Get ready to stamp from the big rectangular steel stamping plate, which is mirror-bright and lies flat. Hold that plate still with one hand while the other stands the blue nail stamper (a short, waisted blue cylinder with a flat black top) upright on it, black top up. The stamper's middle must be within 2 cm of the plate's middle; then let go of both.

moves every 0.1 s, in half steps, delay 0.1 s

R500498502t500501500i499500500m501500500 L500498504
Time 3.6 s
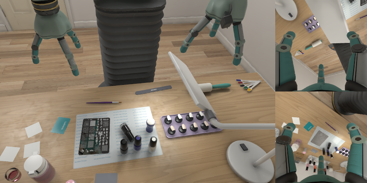C548 R446588361500600500599500517142t500418647i571541647m429541647e384544391 L558570357500600500402500483142t500582647i571459647m429459647e600521412

R508502500500498500500t500509500i492496500m508496500 L496496506498500500500
R522510495500492498500t500512500i490494500m510494500 L490494510496502502500
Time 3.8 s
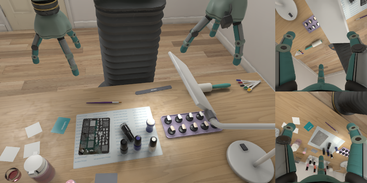C548 R446588361500600500599500517142t500419647i570540647m430540647e384544391 L558570357500600500402500483142t500582647i571459647m429459647e600521412

R549526486498484498500t500511500i491494500m509494500 L477492521490504504500
R579542477498476496500t500507499i491495499m509495499 L463490532484506507500t500499500i499501500m501501500
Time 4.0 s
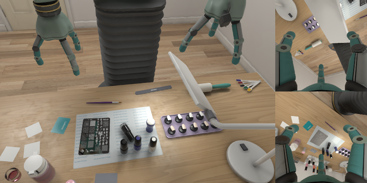C548 R448589360501600500598499520127t500429647i562536647m438536647e385544391 L557570357500600499401499483142t500582647i571459647m429459647e601521412

R603554467498470494500t500506500i491495500m509495500 L452490540480508507500t500495500i496503500m504503500
R614558461498470494500t500505500i491495500m509495500 L446492542478510507500t500494500i495503500m505503500
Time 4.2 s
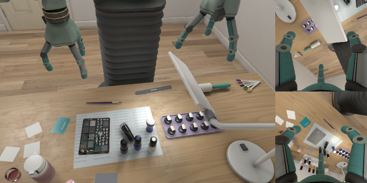C548 R455593358502600500596499527115t500433647i556533647m444533647e389546388 L553569360498600494401497485142t500581647i570460647m430460647e602521413

R618558459498472494500t500506500i490494500m510494500 L442494541480512507500t500489500i490506500m510506500
R618558459496474494500t500507500i490494500m510494500 L442496539480512507500t500490500i490505500m510505500
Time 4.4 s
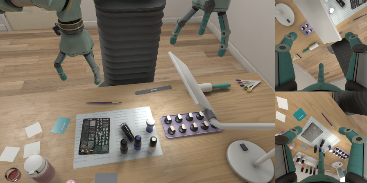C548 R465598354503600500593497535105t500436647i551530647m449530647e397549383 L548568363496599487401494488136t500576647i566462647m434462647e604522414

R618556459496476494500t500508500i490494500m510494500 L439502535480512507500t500492500i490505500m510505500
R618556459496478496500t500508500i490494500m510494500 L439506533480514507500t500494500i491505500m509505500
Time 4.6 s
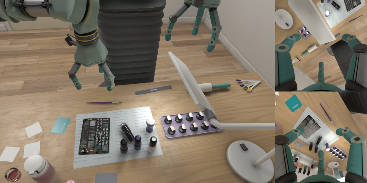C548 R475604350505600500590496542092t500441647i545526647m455526647e406552379 L543568366493598482401492492120t500568647i559466647m441466647e605524414

R618556459496480496500t500508500i490494500m510494500 L439510529480514507500t500495500i490506500m510506500
R616556459498480496500t500508500i490494500m510494500 L439514527480516507500t500494500i491506500m510506500
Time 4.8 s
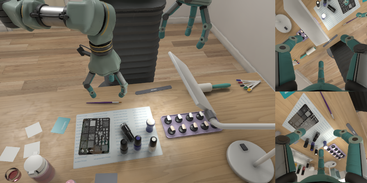C548 R485609347506600499587495548079t500446647i539522647m461522647e415555377 L538569368491597476401490497109t500565647i553469647m447469647e605525414

R616560461498482496500t500509500i495497500m505497500 L439520523480516507500t500493500i490506500m510506500
R614560461498484496500t500512500i496498500m504498500 L437524519480516505500t500492500i490506500m510506500
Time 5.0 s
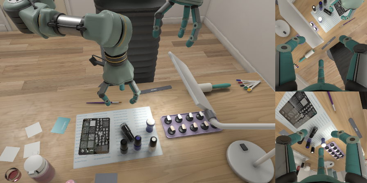C548 R495614343507600499584494553067t500452647i533519647m467519647e425558375 L533570370488595471401488502097t500561647i547473647m453473647e604527413

R609560465496486496500t500512500 L440528513482514505500t500492500i490506500m510506500
R597558468496488496500t500508498i487493496m513493496 L444528510484514503500t500491500i490506500m510506500
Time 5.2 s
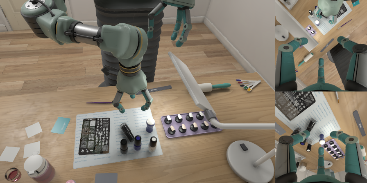C548 R505619339508600500582494557060t500459647i532518647m468518647e436561374 L528573371485593466401487507084t500556647i541476647m459476647e603529411

R575548475t500503500i499500500m501500500 L456526508488512503500t500491500i489506500m511506500
R551536484498494498500t500501500 L468518505492510502500t500490500i491505500m506503500
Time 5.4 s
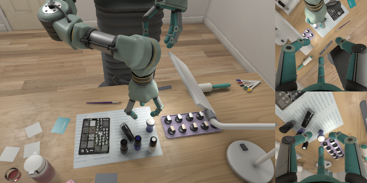C548 R514624336509600499580494560047t500464646i525515645m475515645e446563374 L523575371483591463402486512071t500550647i535480647m465480647e601531409

R528520493 L482510503t500488500i495503500m505503500
Ri503501500m497501500 L490504502498502500500t500488500i497502500m503502500
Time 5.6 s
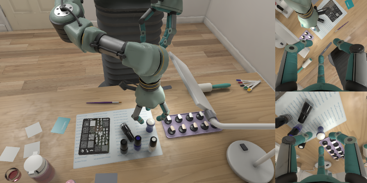C548 R518628335509600499579493561052t500465646i529517647m471517647e453565375 L521577372481590461402486515060t500544647i530483647m469482647e599533408

Lt500496499i494503498m506504498
Lt500486496i481511492m520512492
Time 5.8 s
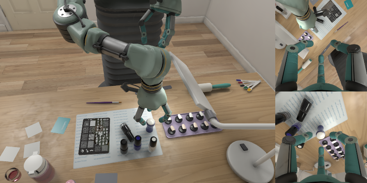C548 R519628335509600499578494562054t500465646i530518647m470518647e455565376 L520578372481590461402486515052t500536647i528484647m471484647e599533408

L498496502t500496499i496502499m504502499
Lt500487497i490506496m511506496
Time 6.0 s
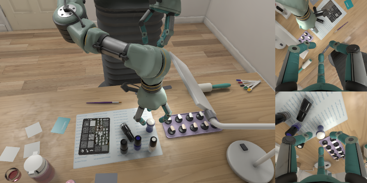C548 R519628335509600498578494562055t500465646i531518646m469518646e455565376 L520578372481590461402486515032t500530645i518490643m482490643e599533408

Lt500503502i510494504m490494504
hold
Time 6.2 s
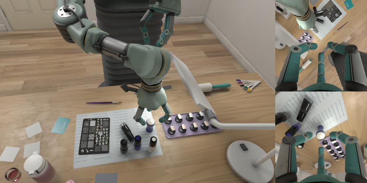C548 R519628335509600498578494562055t500465646i531518646m469518646e455565376 L520578372481590461402486515027t500526644i517491643m483490643e599533408

R498494502 L498496502
R498494504
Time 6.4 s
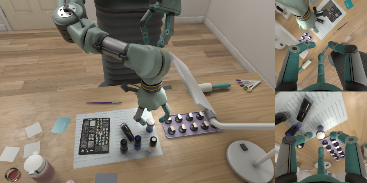C548 R519628335509600498578494562055t500465646i531518646m469518646e455565376 L520577372481590461402486515042t500531646i525486646m475486646e599533408

L498494504i502499500
hold
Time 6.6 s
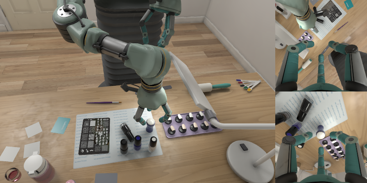C548 R519628335509600498578494562055t500465646i531518646m469518646e455565376 L520577372481590461402486515046t500532647i527485647m473485647e599533408

hold
L498498502
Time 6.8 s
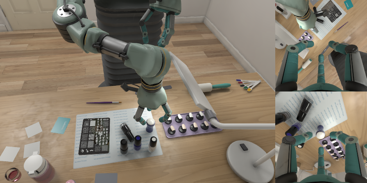C548 R519628335509600498578494562055t500465646i531518646m469518646e455565376 L520577372481590461402486515047t500532647i527484647m473484647e599533408

R498496502
R498500502
R498516502
R500534502
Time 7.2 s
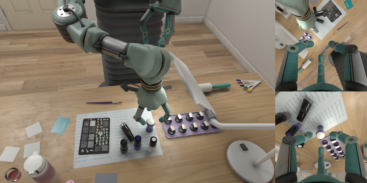C548 R519628335509600498578494562055t500465646i531518646m469518646e455565376 L520577372481590461402486515047t500532647i527484647m473484647e599533408

R500554502t500503499i495497499m505497499
R500562500t500504500i497498500m503498500
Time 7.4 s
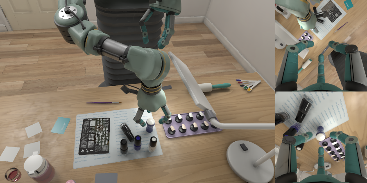C548 R519632335509600499578493562054t500465646i531517646m469517646e455566376 L520577372481590461402486515047t500532647i527484647m473484647e599533408

R498554500i496498500m504498500
R498538502t500503501i497498501m503498501
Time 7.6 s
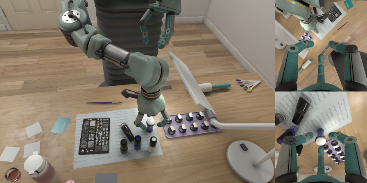C548 R519637334509600499578493562048t500468646i528516646m472516646e457569377 L520577372481590461402486515047t500532647i527484647m473484647e599533408

R498518502t500501500i498499500m502499500
Rt500505499i493496498m507496498
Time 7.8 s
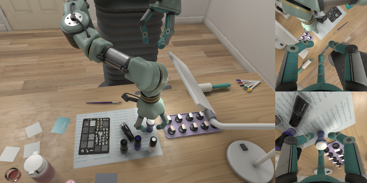C548 R519641334509600499578493562044t500469647i526515647m474515647e458572378 L520577372481590461402486515047t500532647i527484647m473484647e599533408

Rt500502499i497499499m503499499
Rt500505499i494497498m506497498
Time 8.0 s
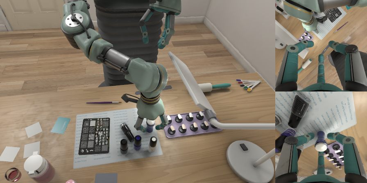C548 R519641334509600499578493562038t500471646i523513646m477513646e458572378 L520577372481590461402486515047t500532647i527484647m473484647e599533408

Rt500506501i496498501m504498501
Rt500509501i492495501m508495501
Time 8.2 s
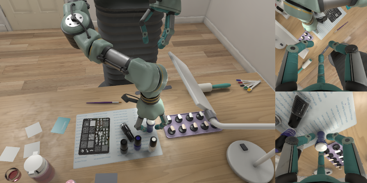C548 R519641334509600499578494562033t500474645i521512645m479512645e458572378 L520577372481590461402486515047t500532647i527484647m473484647e599533408

Rt500510501
Rt500503499i496497499m504497499
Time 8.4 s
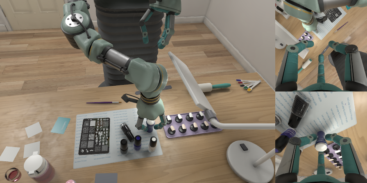C548 R519641334509600499578494562025t500479647i517510646m483510647e458572378 L520577372481590461402486515047t500532647i527484647m473484647e599533408

Rt500506496i492495495m508495495
Rt500509494i487493492m513493492
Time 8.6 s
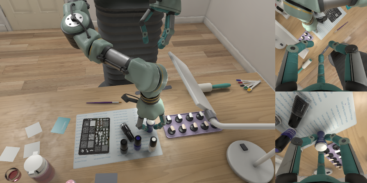C548 R519641334509600498578494562023t500479647i517510647m483510647e458572378 L520577372481590461402486515047t500532647i527484647m473484647e599533408

Ri488494493m512494493
Rt500509496i489494494m511494494
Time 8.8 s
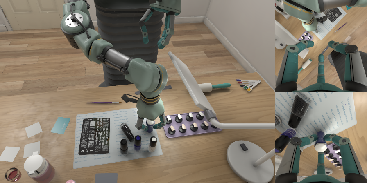C548 R519641334509600498578494562022t500480646i516509645m484509645e458572378 L520577372481590461402486515047t500532647i527484647m473484647e599533408

R498496504
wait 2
R498494502 L496498502t500499500i499500500m501501500
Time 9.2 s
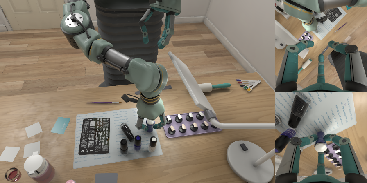C548 R519641334509600498578494562021t500480645i516509645m484509645e458572378 L520577372481590461402486515047t500532647i527484647m473484647e599533408

R496484502500498500500 L488506503496504500500t500490500i492504500m508505500
R492468500500496500500 L474518501492508500500t500488500i490506500m511506500
R472446499500490500500 L450542496486516503500t500488500i490506500m511506500
